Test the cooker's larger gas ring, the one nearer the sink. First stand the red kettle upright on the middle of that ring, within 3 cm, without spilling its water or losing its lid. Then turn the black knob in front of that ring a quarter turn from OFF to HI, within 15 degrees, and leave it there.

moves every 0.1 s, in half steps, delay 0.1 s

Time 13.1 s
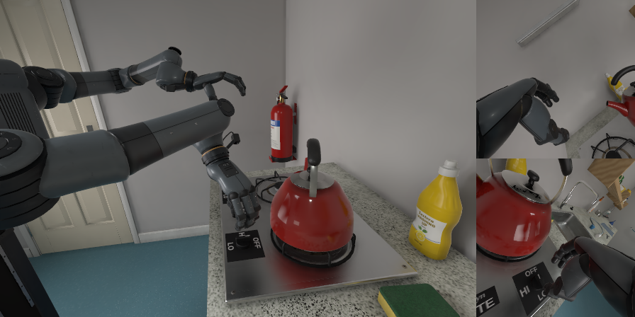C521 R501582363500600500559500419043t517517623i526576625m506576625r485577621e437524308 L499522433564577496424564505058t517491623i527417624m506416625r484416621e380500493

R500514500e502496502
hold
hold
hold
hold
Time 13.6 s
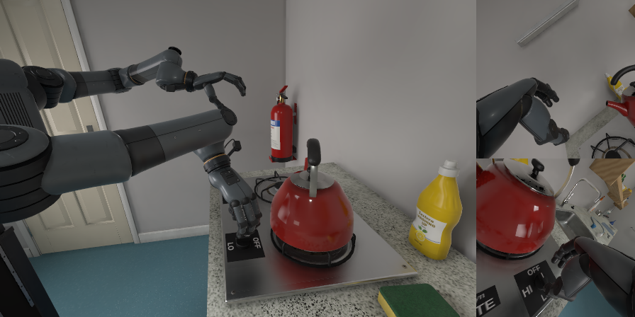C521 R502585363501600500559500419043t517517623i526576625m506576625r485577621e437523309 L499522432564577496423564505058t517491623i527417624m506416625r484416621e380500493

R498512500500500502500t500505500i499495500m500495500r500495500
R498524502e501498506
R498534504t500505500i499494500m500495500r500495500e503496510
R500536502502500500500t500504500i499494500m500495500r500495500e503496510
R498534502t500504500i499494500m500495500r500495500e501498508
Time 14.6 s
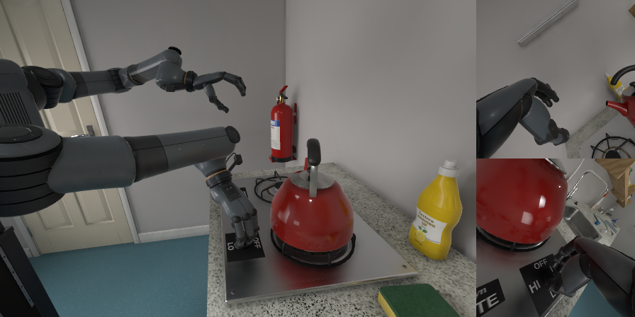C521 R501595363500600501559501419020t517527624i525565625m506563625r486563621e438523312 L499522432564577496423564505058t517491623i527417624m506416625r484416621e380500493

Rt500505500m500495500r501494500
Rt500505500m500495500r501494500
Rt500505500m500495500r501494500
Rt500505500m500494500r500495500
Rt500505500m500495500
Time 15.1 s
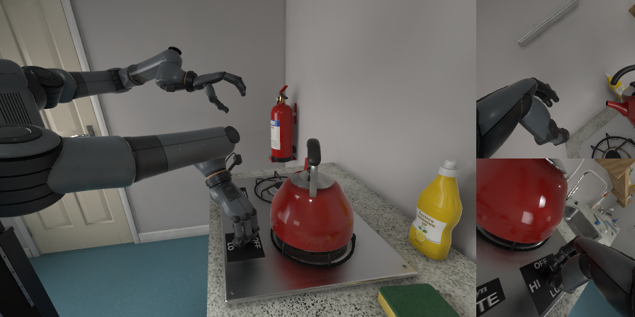C521 R501595363500600501559501420010t517534624i525566625m506556625r487554621e438523312 L499522432564577496423564505058t517491623i527417624m506416625r484416621e380500493

Rt500504499i500495499m500499499r500501499
R500500500500498500500t501512495i499490497m500497497
R500500500500484500500t502520492i499486496m500494496
R500500502500466500500t502522491i499485495m500493496
R500498502500442500500i499485495r500499500
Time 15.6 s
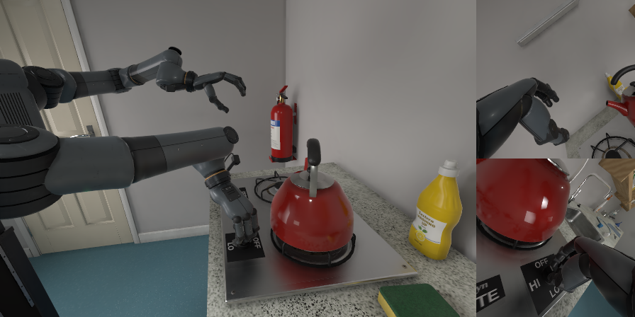C521 R501595363499600500566501425005t517537623i525564625m506554624r487554620e438523310 L499522433564577496423564505058t517491623i527417624m506416625r484416621e380500493

R498498500500424500500t502517493i499488496m500493497
R498498500502412500500t502513495i499491497m500493497
R498498502502408500500t502514495
R498498502502408498500t503517494i499489497m500492497
R496498501502408498500t503519493i499488496m500492496
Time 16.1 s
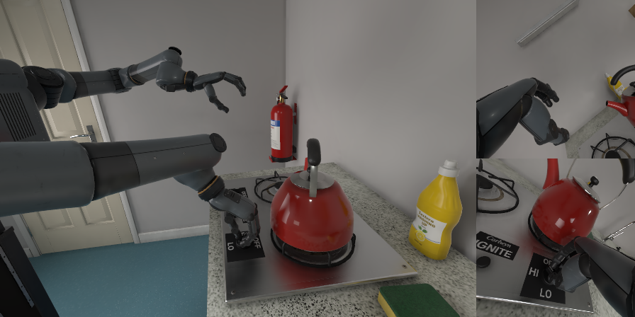C521 R501595363499600500600501490005t517537623i525563624m506555625r487553620e436519293 L499522432564577496423564505058t517491623i527417624m506416625r484416621e380500493

R496498501502420500500t503520492m500491496
R498500502502436500500i499487495e487502474
R498498502502458500500m500490495
R498498502502474500500
R498500502500488500500
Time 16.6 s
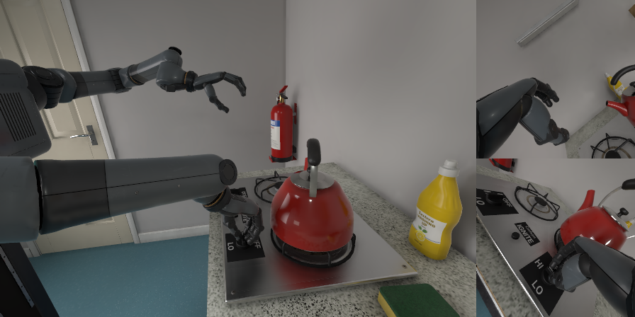C521 R501595363499600500588501547004t517538623i525562624m506555625r487553620e432517283 L499522432564577496423564505058t517491623i527417624m506416625r484416621e380500493

hold
hold
R498498502502504500500t502515494i499491497m500493496
R498498502502508500500t501505498i500497499m500498499
R498498502500508500500t500499500i500501500m500501500r500501500
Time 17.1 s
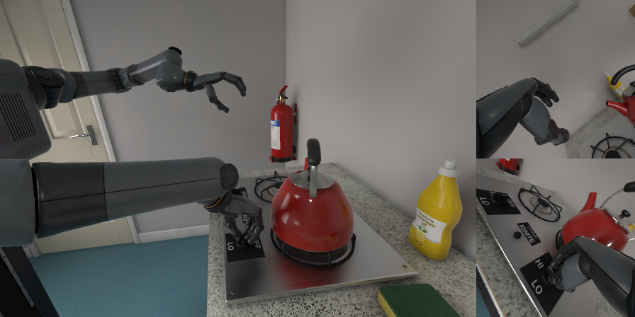C521 R501595363500600501587500549004t517538623i525562624m506555625r487553620e432517282 L499522432564577496423564505058t517491623i527417624m506416625r484416621e380500493

Rt500499500i500501500m500501500r500502500
R498488502t500498500i500502500m500501500r500503500
R498474502t500498500i500502500m500502500r500503500
R497456496500502498500t500494500i501505500m500507499r499507500
R493442491501506494500t500488500i501511500m500514499r499516500
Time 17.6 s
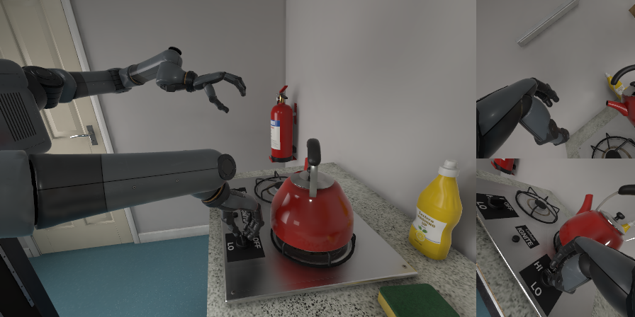C521 R500592363500600501589500546010t517535623i525565625m506558625r487556620e432516282 L499522433564577496423564505058t517491623i527417624m506416625r484416621e380500493

R486442484504512486500t500483500i501515500m500515499r498520501
R478448479507518479500t500481501i502517500m500517500r498520501
R475454477507520477500t500484500i501514500m500516500r499516500
R473458476507520477500t500490500i501507500
R475458477507522475500t500495500i500501500
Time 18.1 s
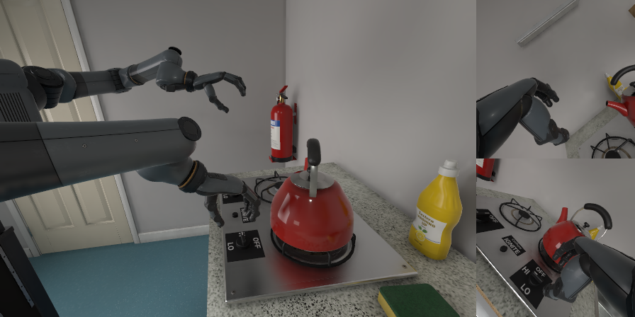C521 R496577359517599505593483533056t517512623i527587625m506582624r484583621e427509272 L499522432564577496423564505058t517491623i527417624m506416625r484416621e380500493

R475460477507522475500i500497500
R476462479507520477500
R480466479505518478500
R486476486504512484500
R491486493503508490500
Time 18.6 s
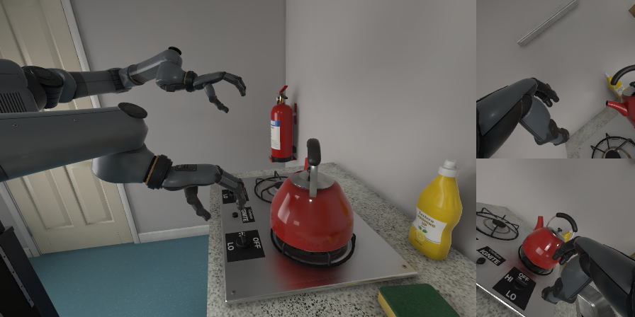C521 R491567353539592507591461515060t517509623i527585625m506585624r484585621e421508264 L499522432564577496423564505058t517491623i527417624m506416625r484416621e380500493

R497494496
hold
hold
hold
hold
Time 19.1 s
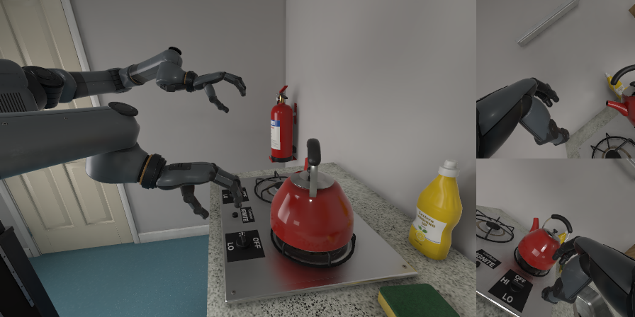C521 R491565352541591507590458512060t517509623i527585625m506585624r484585621e420508263 L499522432564577496423564505058t517491623i527417624m506416625r484416621e380500493

hold
hold
hold
hold
hold
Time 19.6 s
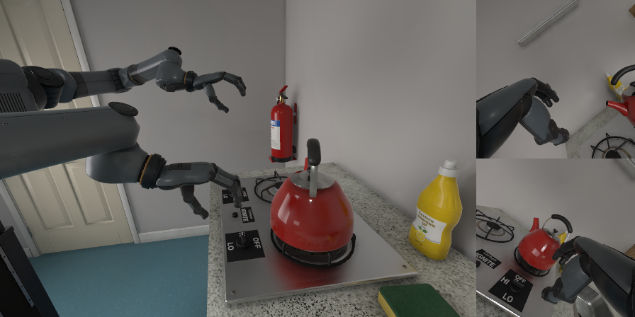C521 R490565352541591506590458512060t517509623i527585625m506585624r484585621e420508263 L499522432564577496423564505058t517491623i527417624m506416625r484416621e380500493

done
